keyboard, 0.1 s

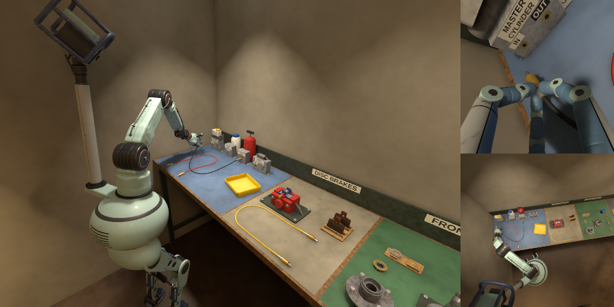R -232 625 1568, 48 65 58, -36 76 -55, 6, tips 0 -10 143, 11 5 144, -10 5 144. Base. Camera 1534, 0 41 91, 100 0 0

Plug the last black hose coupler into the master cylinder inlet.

> d7 f4 w5 i2 e3 l1 x6
